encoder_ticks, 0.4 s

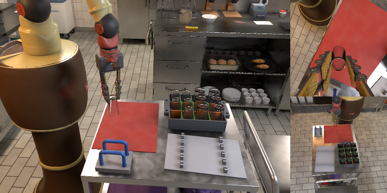R joints 35 1 43 113 -1 23 -150, 350 -225 159, 0 -1 -100, 90 43 0, 31. Torso joints 415. Base. Camera 461 -1072 699, 2 84 -54, 100 -2 0
2446,2061,2537,3333,2040,2305,346,31,415,0,0,2048

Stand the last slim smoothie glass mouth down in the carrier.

2358,2163,2487,3193,2051,2395,359,26,415,0,0,2048
